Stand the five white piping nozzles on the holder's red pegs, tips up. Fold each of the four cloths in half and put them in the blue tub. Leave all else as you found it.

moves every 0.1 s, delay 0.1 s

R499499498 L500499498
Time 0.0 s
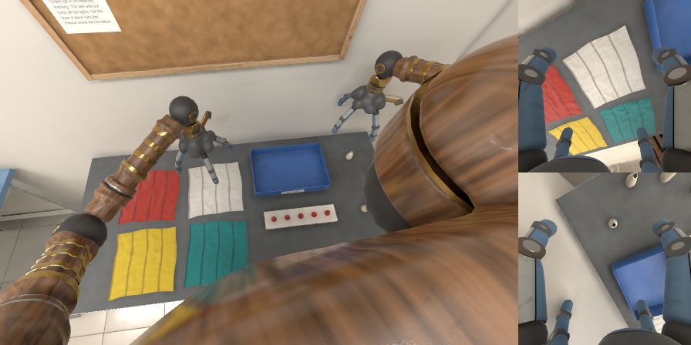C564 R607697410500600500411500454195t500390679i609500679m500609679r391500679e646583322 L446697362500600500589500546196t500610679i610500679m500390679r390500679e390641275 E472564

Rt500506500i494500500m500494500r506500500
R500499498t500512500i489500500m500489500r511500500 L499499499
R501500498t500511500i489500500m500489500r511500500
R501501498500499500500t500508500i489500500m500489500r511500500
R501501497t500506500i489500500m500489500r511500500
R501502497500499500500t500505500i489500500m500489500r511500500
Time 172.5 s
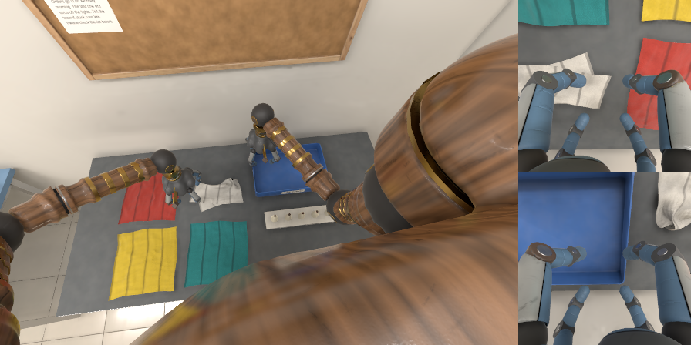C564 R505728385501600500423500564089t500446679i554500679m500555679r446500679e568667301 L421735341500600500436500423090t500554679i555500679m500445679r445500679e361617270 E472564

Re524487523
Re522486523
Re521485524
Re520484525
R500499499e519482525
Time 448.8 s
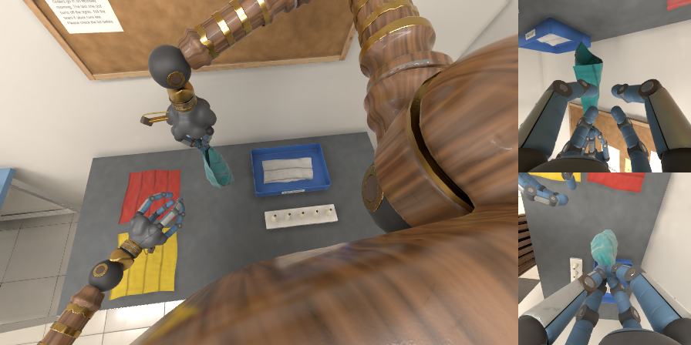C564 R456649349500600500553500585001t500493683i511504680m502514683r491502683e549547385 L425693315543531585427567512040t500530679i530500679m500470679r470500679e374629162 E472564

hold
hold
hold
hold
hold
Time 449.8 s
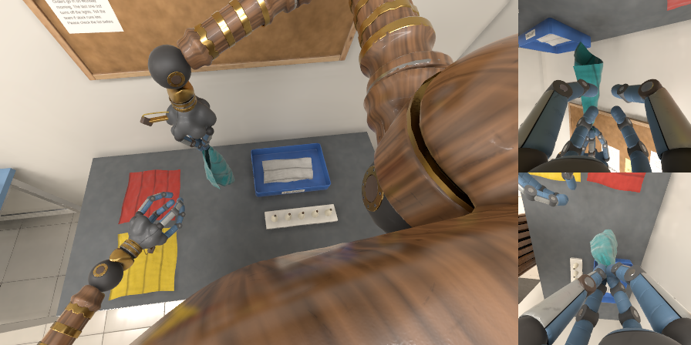C564 R456649349500600500553500585001t500493683i511504680m502514683r491502683e549547385 L425693315543531585427567512040t500530679i530500679m500470679r470500679e374629162 E472564

hold
hold
hold
hold
hold
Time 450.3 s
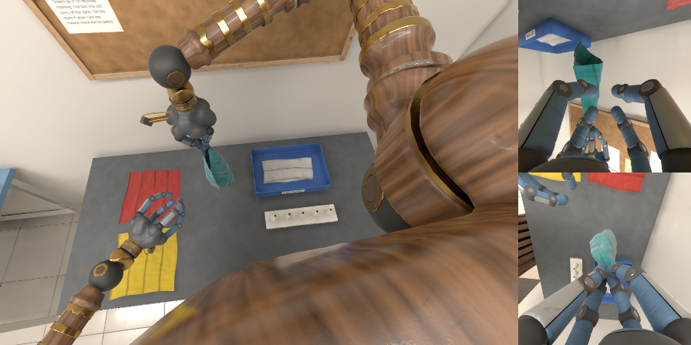C564 R456649349500600500553500585001t500493683i511504680m502514683r491502683e549547385 L425693315543531585427567512040t500530679i530500679m500470679r470500679e374629162 E472564

hold
hold
hold
hold
hold
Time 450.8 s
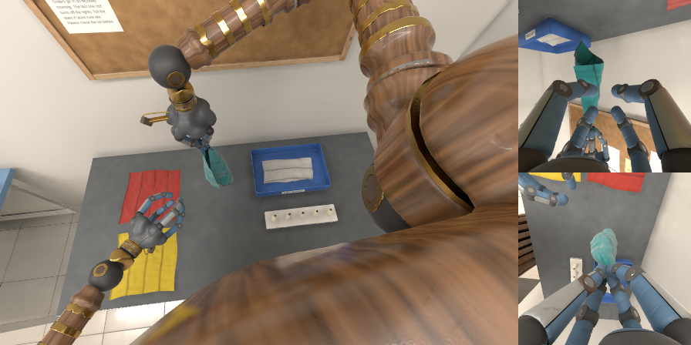C564 R456649349500600500553500585001t500493683i511504680m502514683r491502683e549547385 L425693315543531585427567512040t500530679i530500679m500470679r470500679e374629162 E472564

hold
hold
hold
hold
hold
hold
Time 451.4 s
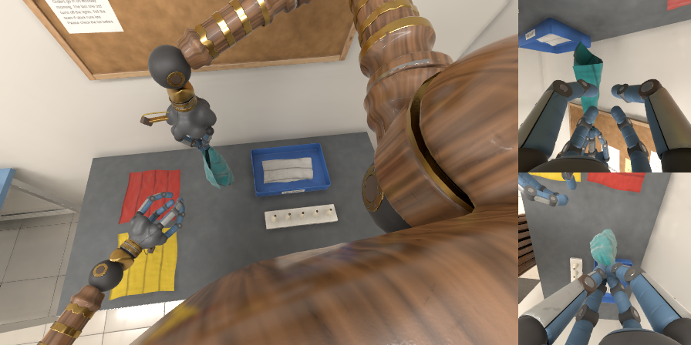C564 R456649349500600500553500585001t500493683i511504680m502514683r491502683e549547385 L425693315543531585427567512040t500530679i530500679m500470679r470500679e374629162 E472564

hold
hold
hold
hold
hold
R501499500500501500500 L503499501t500503500i503500500m500498500r498500500
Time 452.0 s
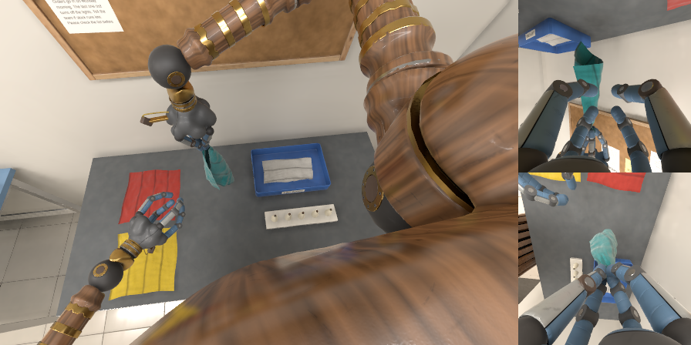C564 R456649349500600500553500585001t500493683i511504680m502514683r491502683e549547385 L425693315543531585427567512040t500530679i530500679m500470679r470500679e374629162 E472564

R501499501500502500500 L504500502500499500500m500497500r497500500
R502499503500503500500 L505500504
R502498505500504500500 L506501506
R502498507500506500500 L508501509500499501500
R502498508500508500500e504497500 L509502511500498501500
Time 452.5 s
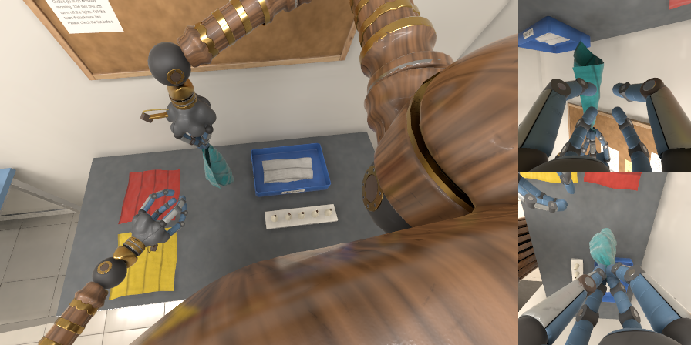C564 R456649351500600500557500582001t500493683i511504680m502514683r491502683e549547385 L427693317542531585427567512046t500532679i532500679m500467679r467500679e372630164 E472564

R502498510500509501500 L511502513500498500500
R501497512500510500500 L512502514500498500500
R501497512500511500500 L513503515500498500500
R501497513501511500500 L514503516500498500500
R502497513501512500500 L514503517501497500500e494508526
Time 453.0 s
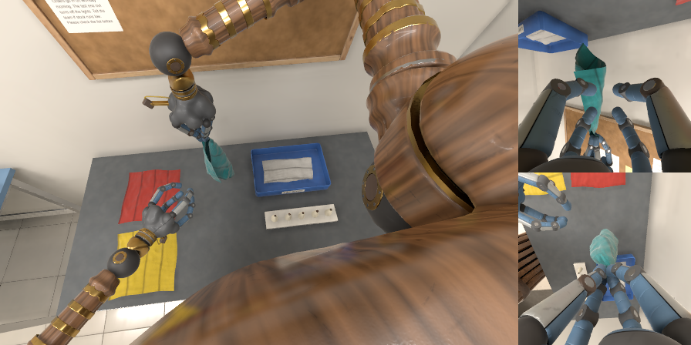C564 R456647357500600499571500570001t500493683i511504680m502514683r491502683e551546384 L433695325539531586427567509046t500532679i533500679m500467679r467500679e367631175 E472564

R502497513500512500500 L514503516e496508526
R502497513500512500500 L514503516500498501500e495507527
R502496513500511500500 L513503516499497501500e495506528
R501496513500511501500 L514504516500497500500e497508528
R501497513500512501500 L514503516500498500500e498508527
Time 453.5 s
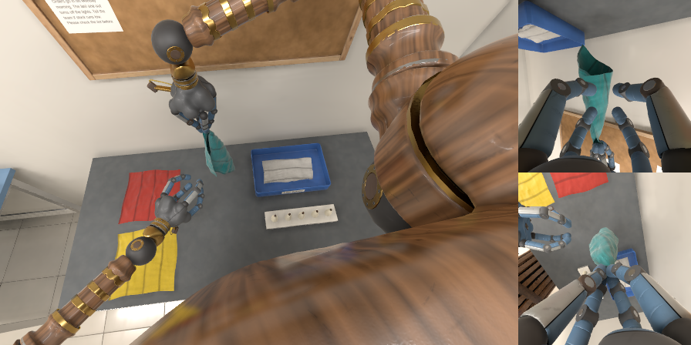C564 R456646364500600500585500553001t500493683i511504680m502514683r491502683e553545384 L440697335535531588426567506046t500532679i533500679m500467679r467500679e364635189 E472564

R502497513501512500500 L513503516500498500500e500508526
R501498511500511499500e497493499 L512503516500498500500e502508524
R501502502499506499500e485470495 L510502512500498500500
R501504497499503499500e474446489 L507501507
R501500500500504499500e467434482 L504500504
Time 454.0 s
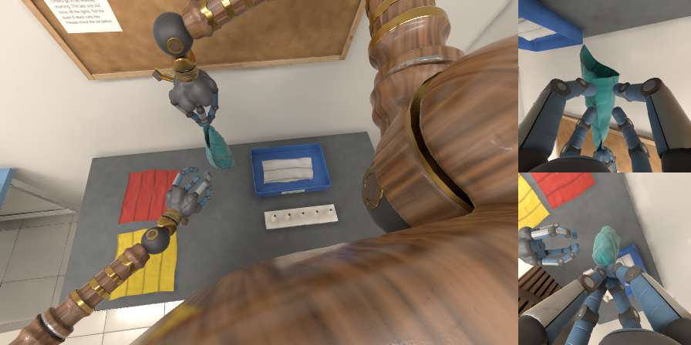C564 R456646369501600499593500538001t500493683i511504680m502514683r491502683e552539382 L445698342532531589426567504046t500532679i533500679m500467679r467500679e365640200 E472564

R500493508501506501500e468434476 L504500503500499500500
R500490513502507502500e480455481 L505501505
R501493512501507501500e495487494 L507502508500499501500
R502498509500506501500e501502501 L508502509500499501500
R503500507500505501500e497498499 L508501508500499500500
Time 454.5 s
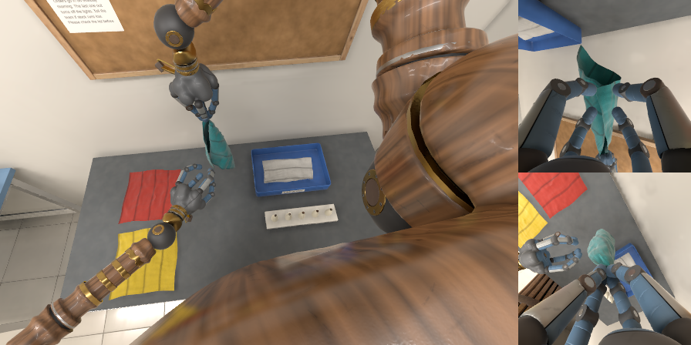C564 R456644374500600500596500527001t500493683i511504680m502514683r491502683e541512375 L448700347531531590426567503046t500532679i533500679m500467679r467500679e367642206 E472564

R502499504500504500500e493495497 L506500506500499500500
R501498501500503500500e493495497 L504500502
Re496498498
L500499499
R501499499
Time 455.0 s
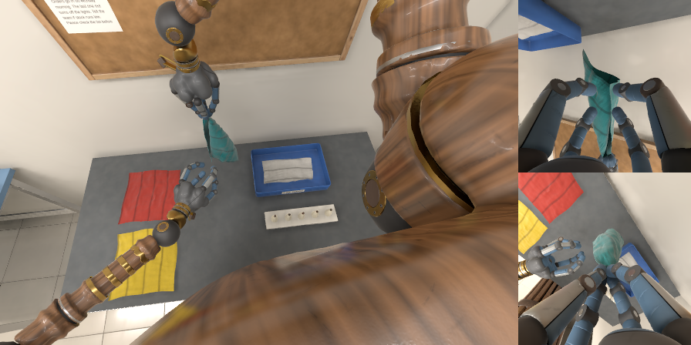C564 R456644376500600500598500521001t500493683i511504680m502514683r491502683e539509373 L450700349530531590426567502046t500532679i533500679m500467679r467500679e368643208 E472564

hold
hold
hold
hold
R502499499
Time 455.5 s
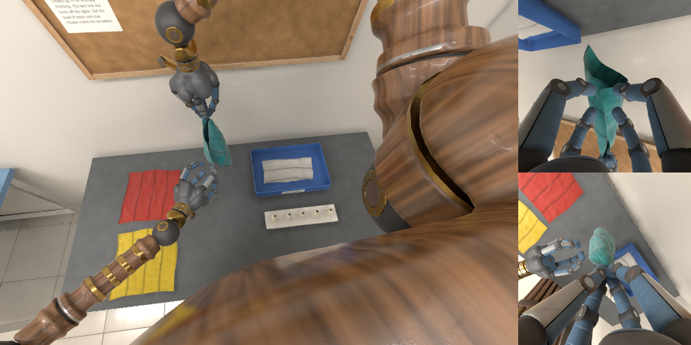C564 R456644376500600500598500521001t500493683i511504680m502514683r491502683e539509372 L450700349530531590426567502046t500532679i533500679m500467679r467500679e367643208 E472564

hold
hold
R501500499
hold
hold
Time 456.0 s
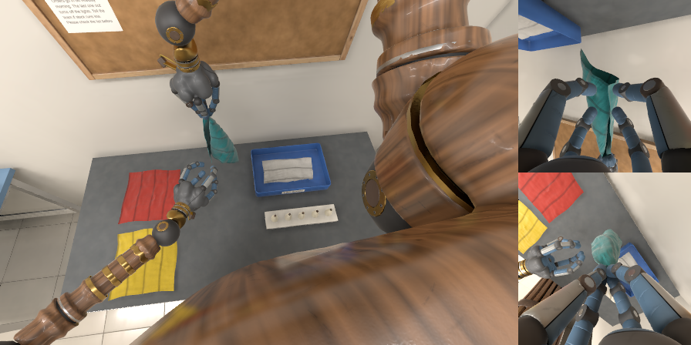C564 R456644376500600500598500521001t500493683i511504680m502514683r491502683e539509373 L450700349530531590426567502046t500532679i533500679m500467679r467500679e367643208 E472564

hold
hold
hold
hold
hold
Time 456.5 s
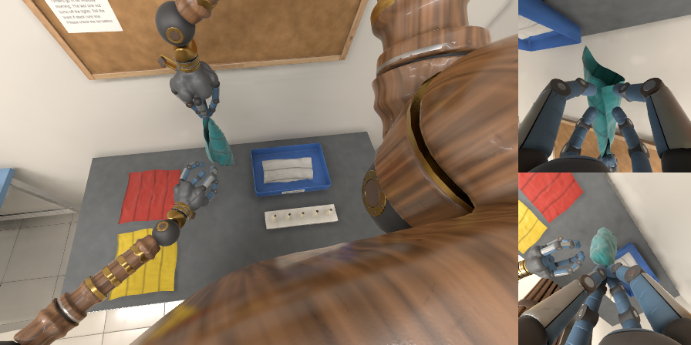C564 R456644376500600500598500521001t500493683i511504680m502514683r491502683e539509373 L450700349530531590426567502046t500532679i533500679m500467679r467500679e367643208 E472564

hold
hold
hold
hold
hold
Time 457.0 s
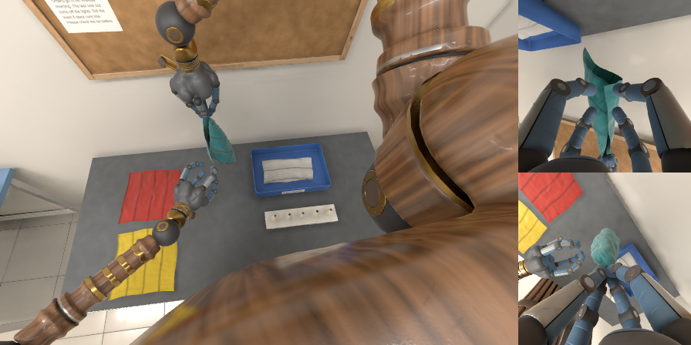C564 R456644376500600500598500521001t500493683i511504680m502514683r491502683e539509373 L450700349530531590426567502046t500532679i533500679m500467679r467500679e367643208 E472564

hold
hold
hold
hold
hold
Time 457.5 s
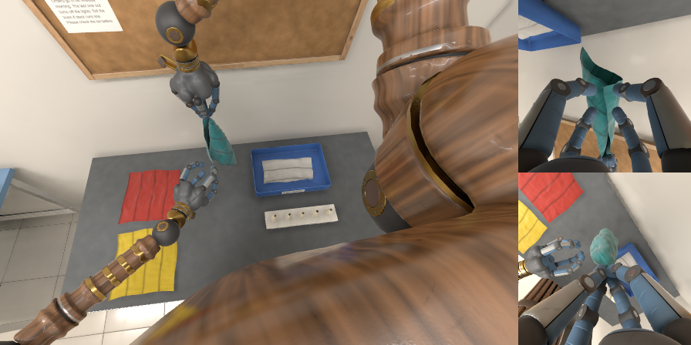C564 R456644376500600500598500521001t500493683i511504680m502514683r491502683e539509373 L450700349530531590426567502046t500532679i533500679m500467679r467500679e367643208 E472564

hold
hold
hold
hold
hold
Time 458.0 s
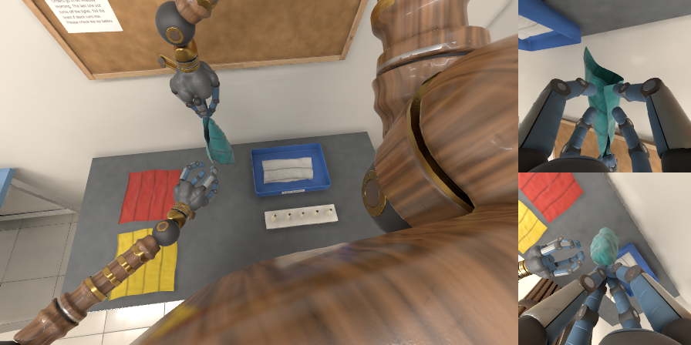C564 R456644376500600500598500521001t500493683i511504680m502514683r491502683e539509373 L450700349530531590426567502046t500532679i533500679m500467679r467500679e367643208 E472564

hold
hold
hold
hold
hold
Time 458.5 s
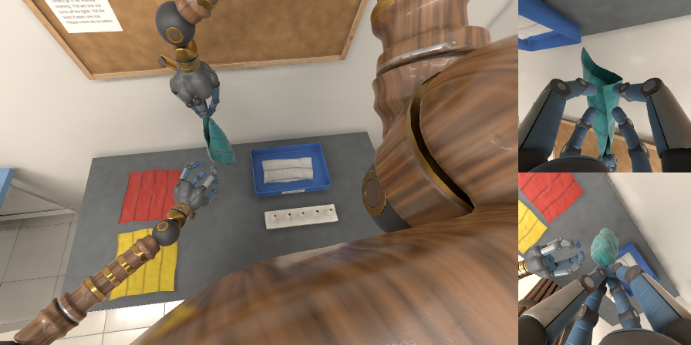C564 R456644376500600500598500521001t500493683i511504680m502514683r491502683e539509373 L450700349530531590426567502046t500532679i533500679m500467679r467500679e367643208 E472564

hold
hold
hold
hold
hold
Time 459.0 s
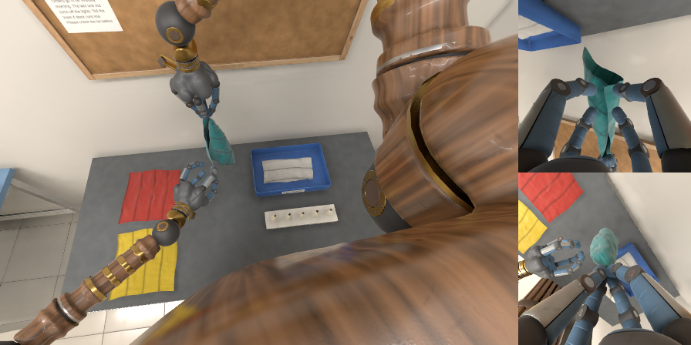C564 R456644376500600500598500521001t500493683i511504680m502514683r491502683e539509373 L450700349530531590426567502046t500532679i533500679m500467679r467500679e367643208 E472564

hold
hold
hold
hold
hold
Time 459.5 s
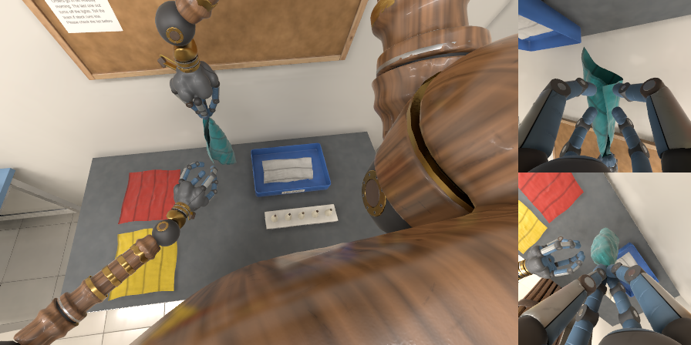C564 R456644376500600500598500521001t500493683i511504680m502514683r491502683e539509373 L450700349530531590426567502046t500532679i533500679m500467679r467500679e367643208 E472564

hold
hold
hold
hold
hold
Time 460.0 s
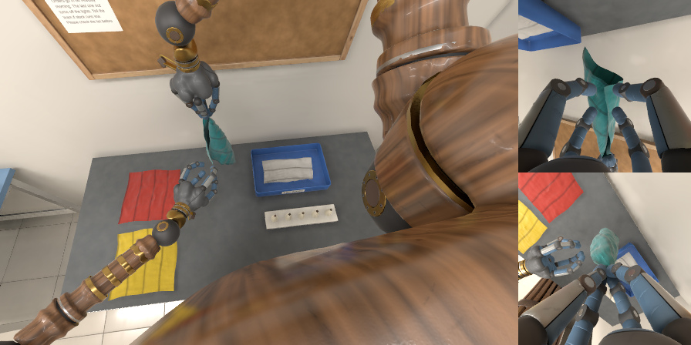C564 R456644376500600500598500521001t500493683i511504680m502514683r491502683e539509373 L450700349530531590426567502046t500532679i533500679m500467679r467500679e367643208 E472564

hold
hold
hold
hold
hold
hold
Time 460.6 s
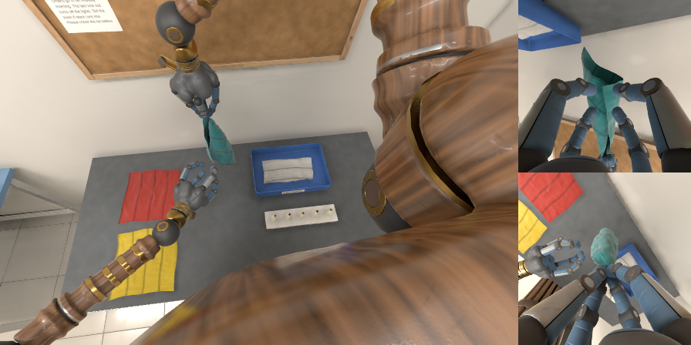C564 R456644376500600500598500521001t500493683i511504680m502514683r491502683e539509373 L450700349530531590426567502046t500532679i533500679m500467679r467500679e367643208 E472564

hold
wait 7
L501500501t500497500i497500500m500503500r502500500
L502500503t500497499i496500499m500504499r504500499
L502500505t500491496i487500494m500513494r513500494
L503501508t500499500i498500500m500502500r501500500
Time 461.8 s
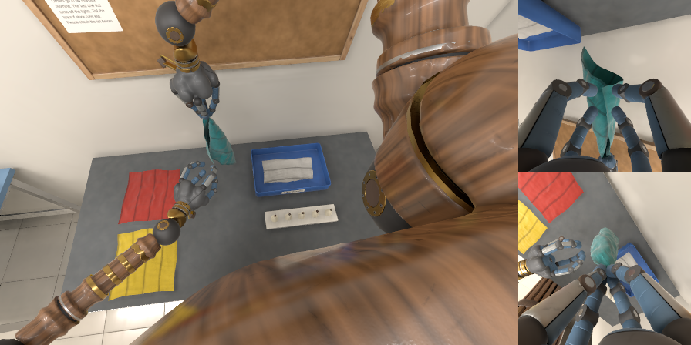C564 R456644376500600500598500521001t500493683i511504680m502514683r491502683e539509373 L450700350530531590426567502040t500530678i530500678m500470678r470500678e368643209 E472564

L503502510t500495498i492500497m500508497r508500497
L503501511t500504502i506500503m500495503r495500503
L503501512
L504502512e507505512
L504502513t500501501e507506511
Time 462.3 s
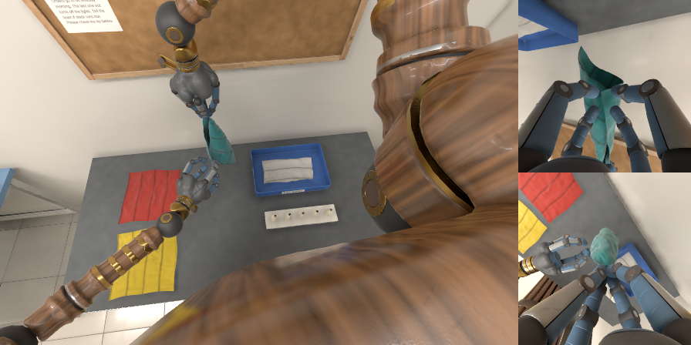C564 R456644376500600500598500521001t500493683i511504680m502514683r491502683e539509372 L451701356530531590426567502038t500529678i528500678m500472678r472500678e368644215 E472564

L503502512e505504513
L503501510e503503513
L502501508e503502511
L502501506e502501509
L501499504
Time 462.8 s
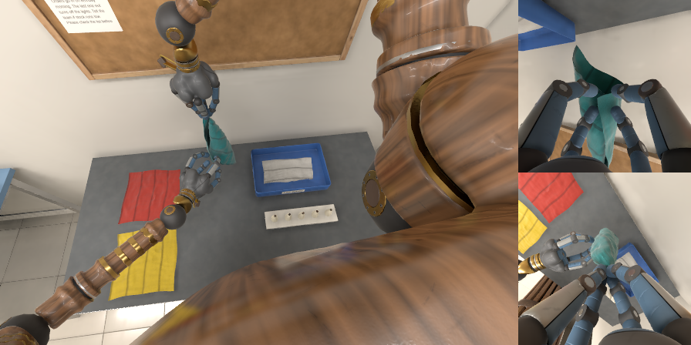C564 R456644376500600500598500521001t500493683i511504680m502514683r491502683e539509372 L452703362530531590426567502039t500530679i530500678m500471679r471500678e371647220 E472564

hold
hold
hold
L501500499
hold
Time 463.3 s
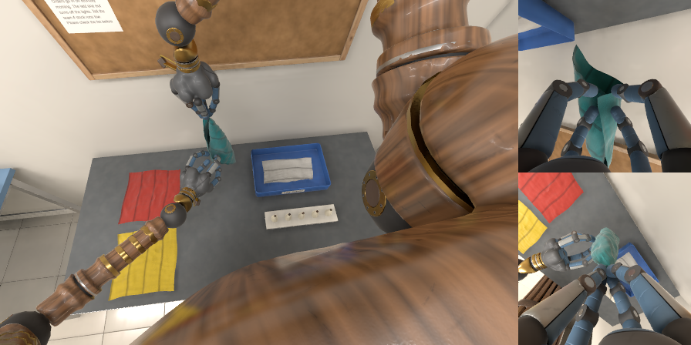C564 R456644376500600500598500521001t500493683i511504680m502514683r491502683e539509372 L452703363530531590426567502039t500530679i530500678m500471679r471500678e371647221 E472564

hold
hold
hold
hold
L501499499
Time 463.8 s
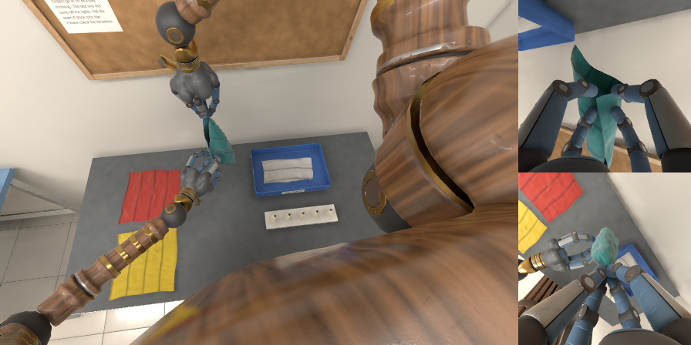C564 R456644376500600500598500521001t500493683i511504680m502514683r491502683e539509372 L452703363530531590426567502039t500530679i530500678m500471679r471500678e371647221 E472564

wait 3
L501498499t500495500i496500500m500504500r504500500
hold
L501498499t500495500i495500500m500505500r504500500
Lt500495500i495500500m500505500r504500500
Lt500495500i495500500m500505500r504500500
Lt500495500i495500500m500505500r504500500
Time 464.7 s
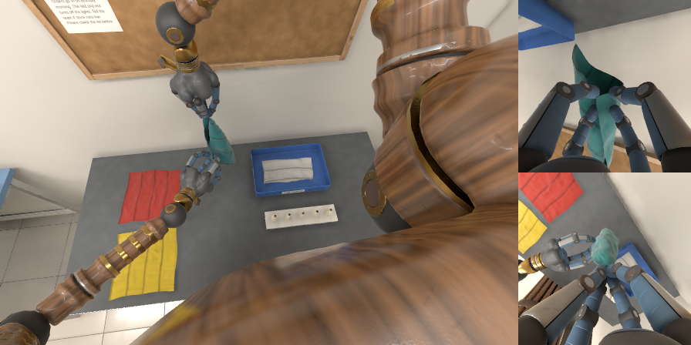C564 R456644376500600500598500521001t500493683i511504680m502514683r491502683e539509372 L452702363530531590426567502028t500523679i525500679m500476679r475500679e371646222 E472564

Lt500495500i495500500m500505500r505500500
Lt500495500i495500500m500505500r505500500
Lt500495500i495500500m500505500r505500500
Lt500495500i495500500m500505500r505500500
Lt500495500i495500500m500506500r505500500
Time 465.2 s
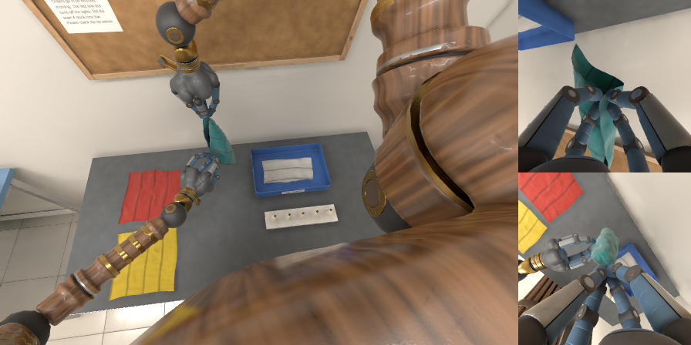C564 R456644376500600500598500521001t500493683i511504680m502514683r491502683e539509372 L453702363530531590426567502013t500515679i518500679m500483679r481500679e371646222 E472564

Lt500494500i494500500m500506500r505500500
Lt500494499i494500499m500506499r506500499
Lt500492499i492501499m500507499r506500500
Lt500491499i496501498m500509500r507499499
Lt500496498m499504498r508499499
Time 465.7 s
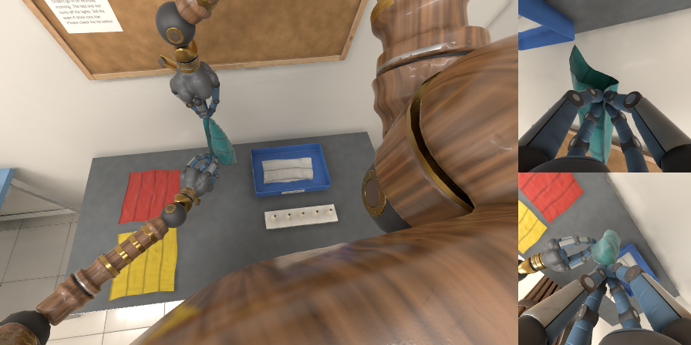C564 R456644376500600500598500521001t500493683i511504680m502514683r491502683e539509372 L453702363530531590426567502005t500512681i515499681m501487681r486501680e371646222 E472564

Lr511499499
Lm499503496r512499499
Lt500485494i486502493m499518492r515499491
Lt500477488i475502485m499529484r526500480
Lt500471483i466502477m498538476r534499471
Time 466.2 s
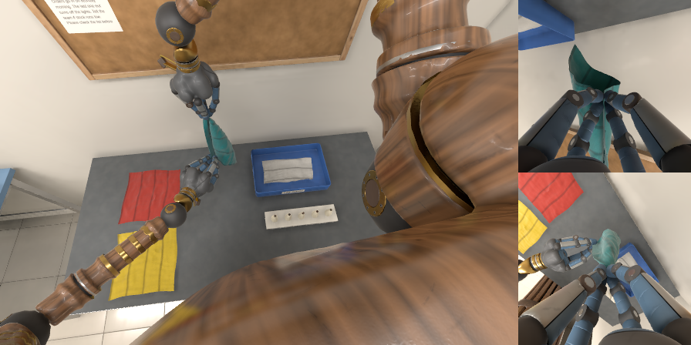C564 R456644376500600500598500521001t500493683i511504680m502514683r491502683e539509372 L453702363530531590426567502004t500511682i515498681m502487681r490501684e371646222 E472564

Lm498537476r535500473
Lr534500475
hold
hold
hold
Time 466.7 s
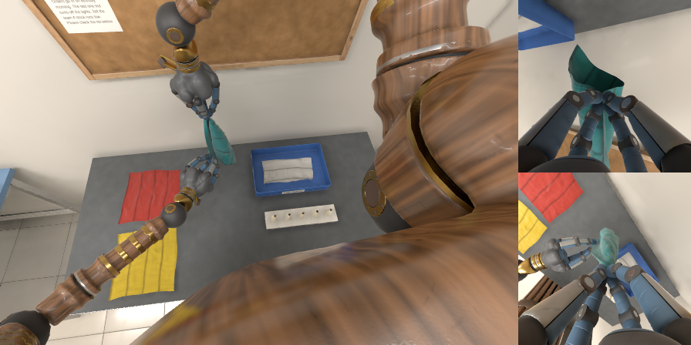C564 R456644376500600500598500521001t500493683i511504680m502514683r491502683e539509372 L453702363530531590426567502000t500509682i514497680m502490682r489501681e371646222 E472564

hold
hold
hold
hold
hold
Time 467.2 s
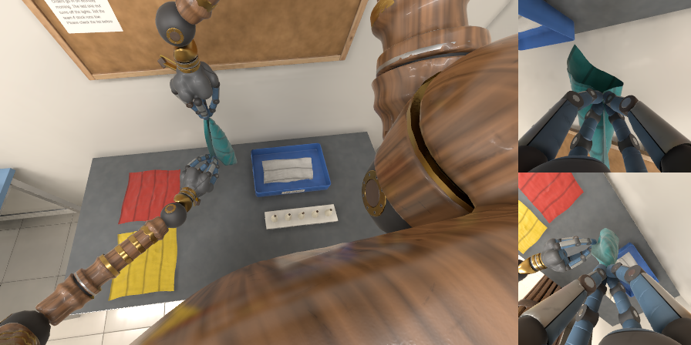C564 R456644376500600500598500521001t500493683i511504680m502514683r491502683e539509372 L453702363530531590426567502000t500509682i514497680m502490682r489501681e371646222 E472564

hold
hold
hold
hold
hold
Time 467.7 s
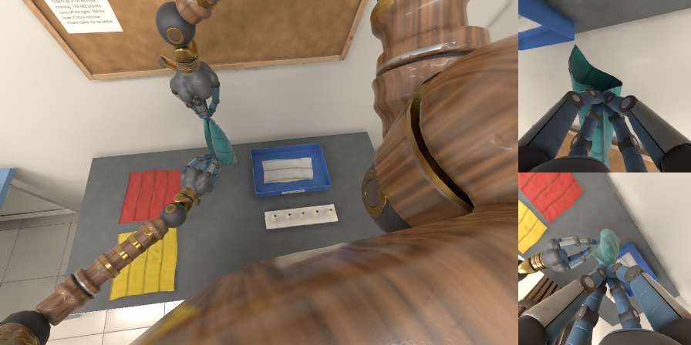C564 R456644376500600500598500521001t500493683i511504680m502514683r491502683e539509372 L453702363530531590426567502000t500509682i514497680m502490682r489501681e371646222 E472564

hold
hold
hold
hold
hold
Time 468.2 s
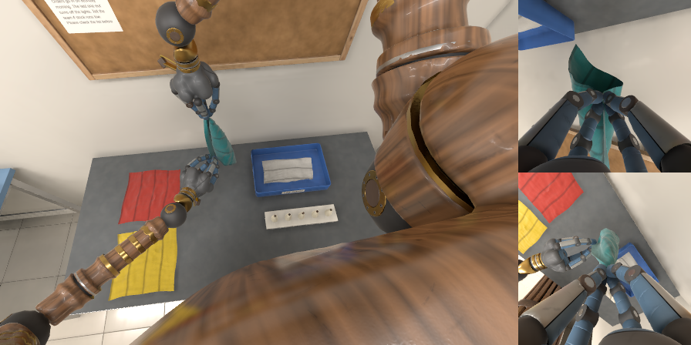C564 R456644376500600500598500521001t500493683i511504680m502514683r491502683e539509372 L453702363530531590426567502000t500509682i514497680m502490682r489501681e371646222 E472564

hold
hold
hold
hold
hold
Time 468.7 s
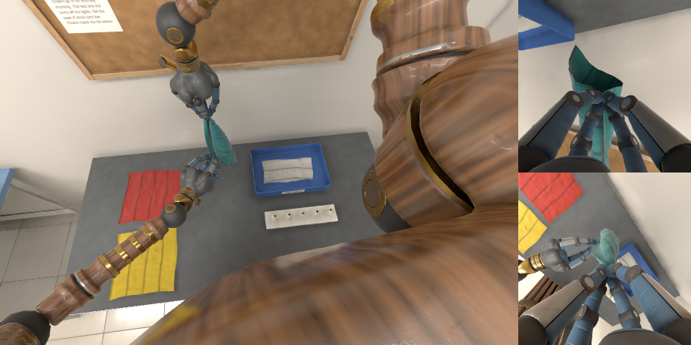C564 R456644376500600500598500521001t500493683i511504680m502514683r491502683e539509372 L453702363530531590426567502000t500509682i514497680m502490682r489501681e371646222 E472564

hold
R501499498 L500499499500501500500
R502500497500499500500 L499499498500502500500
R502500497500498501500e503506503 L498499497500504500500
R503501496500498501500e507510505 L498499496500506500500
R504502495500497501500e508511506 L498498495500508500500
R504503494500496502500e510513507 L497497495500509500500
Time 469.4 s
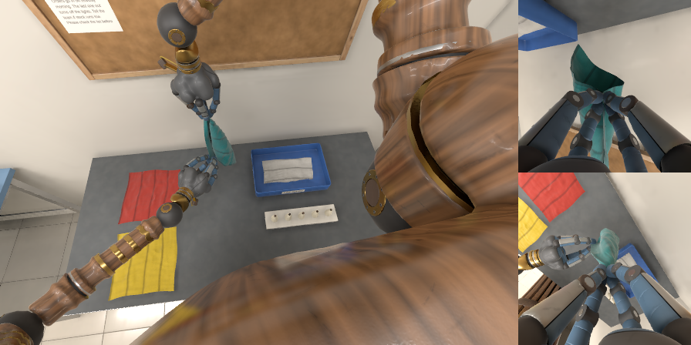C564 R457644375499600500597501524001t500493683i511504680m502514683r491502683e541511373 L452702362535531588426567506000t500509682i514497680m502490682r489501681e368644222 E472564

R505503493501495502500e511513507 L495497495500511500500
R506504492501495502500e511512506 L494497494500513500500
R506504492501494503500e513513506 L494496493500514500500
R507505491500493503500e514514506 L494494493500515500500
R508505491500493503500e515515506 L494494493499515501500
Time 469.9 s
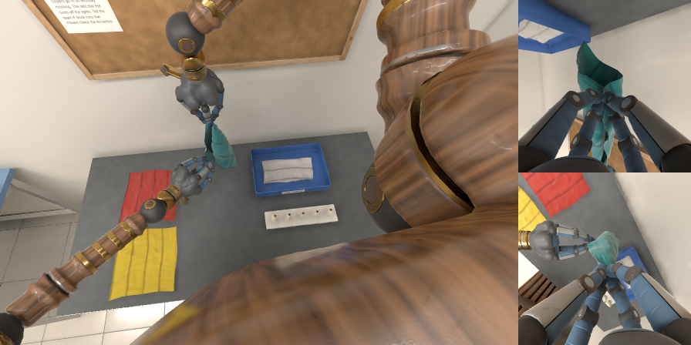C564 R459647372495600501594504533001t500493683i511504680m502514683r491502683e547516376 L450701359553531579429567521000t500509682i514497680m502490682r489501681e362638221 E472564

R509506490501494503500e515514505 L494494493499515501500
R509506490501494503500e514514505 L494493493499514500500
R510505490500493502500e515515505 L493493493499513500500
R510505490500493502500e516516505 L494492493499513501500e495492510
R510506490501494503500e517517504 L494492494499513502500e496495510
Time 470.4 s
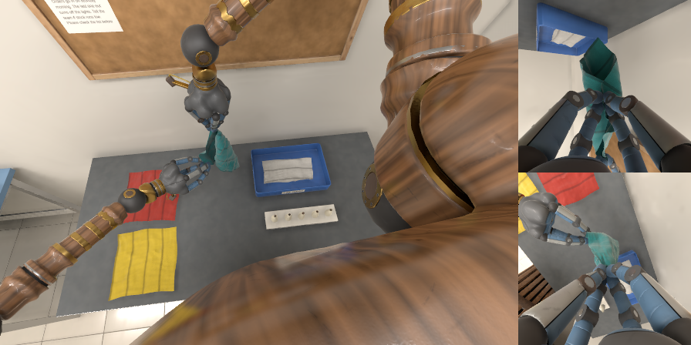C564 R463650367490600501589508545001t500493683i511504680m502514683r491502683e556522378 L447698355571533562436567538000t500509682i513497680m502490682r489500681e356631225 E472564

R511506490501494503500e520522505 L494492494498513503500e492487516
R513505490500494502500e525527505 L494491494497512505500e486477524
R515505490500494502500e527527503 L494489494497512507500e481467530
R517507491501494503500e524519501 L495489494496513509500e480460534
R517506492501494503500 L494488494495512511500
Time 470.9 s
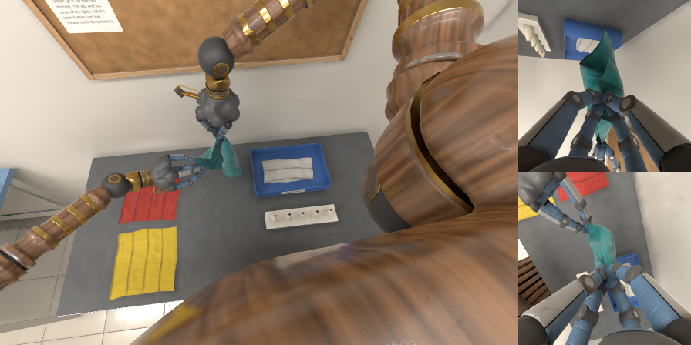C564 R469653362486599500583512555001t500493682i511504680m502514683r492502683e568533380 L443693351581541542441564549000t500509682i513497680m501490682r489500681e349621234 E472564

R517505491500494502500 L495487494494511513500
R517505492500494502500 L496487495495509513500m499536475
R517506493501495502500 L497487497496508513500
R515506494501496501500 L499487498496506513500e497447540
R513505494500496501500 L501487499496504512500e501444540
